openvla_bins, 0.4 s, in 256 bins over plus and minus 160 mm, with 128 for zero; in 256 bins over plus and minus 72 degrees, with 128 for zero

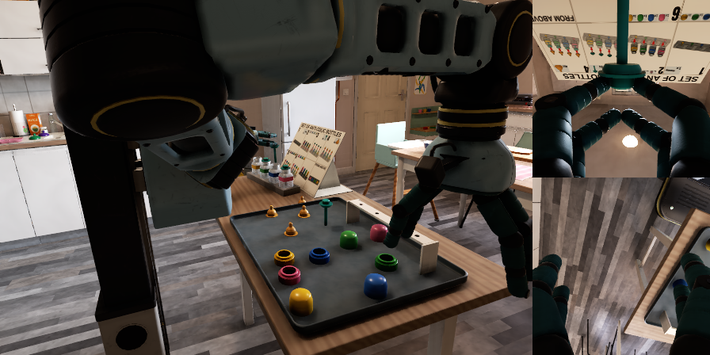R 214 85 368, 5 96 29, -63 -19 75, 112, tips 19 -66 131, 19 66 131, -19 66 131, -19 -66 131. L 34 -173 1460, 96 5 28, -25 -27 93, 19, tips 18 18 130, 19 -18 131, -19 -7 128, -19 8 128. Base. Camera 492, -5 -96 -29

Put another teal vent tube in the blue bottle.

128 128 128 128 128 128 255 128 128 128 128 128 128 128 128 128 128 128 128 130 172 142 127 128 129 11 128 128 128 128 128 128 128 128 128 128 128 128 128 128 128
